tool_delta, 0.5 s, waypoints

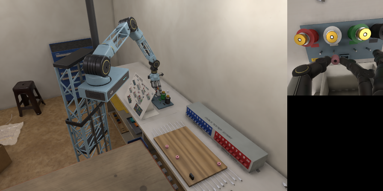R 80 1037 1786, -1 100 0, 32 0 -95, 20, tips 0 -22 176, 30 106 170, 0 21 178, -30 107 170. Base. Camera 1156, -1 53 85, 100 2 0

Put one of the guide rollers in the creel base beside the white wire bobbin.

R500500541500501500485t500504499i500501500m500494499r500500500 B500500500
